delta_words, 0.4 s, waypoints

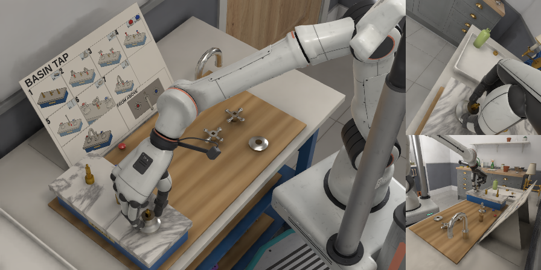R -111 1222 836, 1 100 0, -71 1 -71, 15, tips 24 41 176, 22 91 178, 9 64 99, -14 59 88, -31 58 79. Camera 1352, 1 75 66, 100 -1 0

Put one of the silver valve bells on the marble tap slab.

R right 0 tipaway 0 close 10t477508500i519493500m500500499r500500500l501500500
